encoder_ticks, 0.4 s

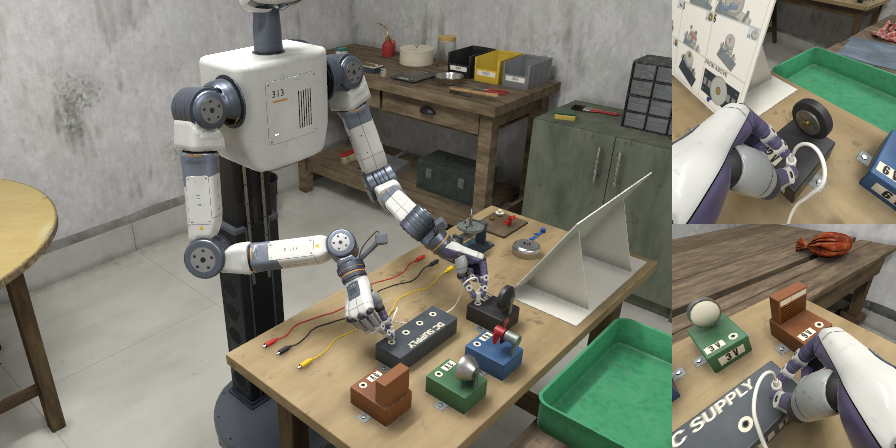R joints 9 13 -42 100 -32 -75 118, 541 -100 72, 55 30 -78, 51 -86 3, 0, tips 14 36 124, 16 56 125, 6 45 63, -10 43 56, -22 41 51. L joints 11 15 -31 96 -25 -67 111, 590 169 73, 55 -29 -79, -50 -87 -3, 0, tips 14 -36 124, 16 -57 126, 6 -45 62, -10 -43 56, -22 -42 51. Torso joints 833. Base. Camera 1298 -981 937, -64 62 -46, 70 72 -2
2149,2195,1576,3190,1688,1196,3395,0,14,36,124,16,56,125,6,45,63,-10,43,56,-22,41,51,2172,2221,1692,3140,1764,1282,3313,0,14,-36,124,16,-57,126,6,-45,62,-10,-43,56,-22,-42,51,833,0,0,2048

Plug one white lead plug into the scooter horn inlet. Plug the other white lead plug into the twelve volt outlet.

2151,2191,1566,3163,1664,1205,3404,0,18,62,113,21,32,113,6,45,63,-10,44,55,-21,41,51,2172,2218,1684,3115,1739,1297,3323,0,17,-62,113,21,-32,114,6,-45,63,-11,-43,56,-21,-42,51,832,0,0,2048
